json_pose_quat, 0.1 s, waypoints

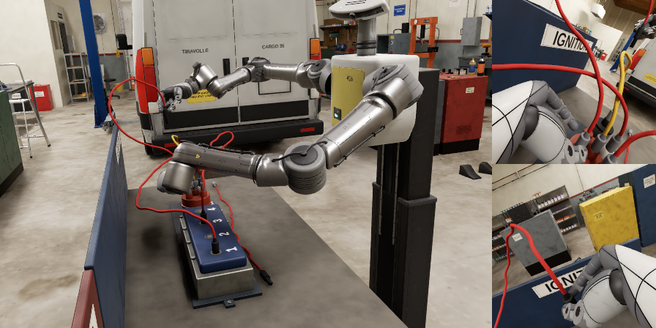R 706 -285 365, 35 75 -56, 91 -42 0, 3, tips 16 37 134, 17 65 136, 7 48 68, -11 47 60. L 690 -26 157, -54 -65 -53, -76 65 -2, 13, tips 15 -29 134, 16 -72 136, 7 -46 77, -11 -44 71. Base. Camera 809 1254 604, -24 -93 -29, -96 26 -5
{"right": {"position": [0.706, -0.285, 0.365], "rotation": [0.255, -0.744, -0.473, -0.397], "gripper": 0.003, "thumb": [0.016, 0.037, 0.134], "index": [0.017, 0.065, 0.136], "middle": [0.007, 0.048, 0.068], "ring": [-0.011, 0.047, 0.060]}, "left": {"position": [0.690, -0.026, 0.157], "rotation": [0.438, 0.361, -0.796, 0.212], "gripper": 0.013, "thumb": [0.015, -0.029, 0.134], "index": [0.016, -0.072, 0.136], "middle": [0.007, -0.046, 0.077], "ring": [-0.011, -0.044, 0.071]}, "base": [0.000, 0.000, 0.000]}

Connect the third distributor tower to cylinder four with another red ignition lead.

{"right": {"position": [0.699, -0.255, 0.372], "rotation": [0.255, -0.743, -0.474, -0.397], "gripper": 0.000, "thumb": [0.025, 0.059, 0.126], "index": [0.021, 0.041, 0.126], "ring": [-0.011, 0.046, 0.060]}, "left": {"position": [0.692, -0.014, 0.169], "rotation": [0.438, 0.360, -0.796, 0.212], "gripper": 0.014, "thumb": [0.015, -0.030, 0.134], "index": [0.016, -0.071, 0.136], "middle": [0.007, -0.046, 0.078], "ring": [-0.011, -0.043, 0.070]}, "base": [0.000, 0.000, -0.001]}
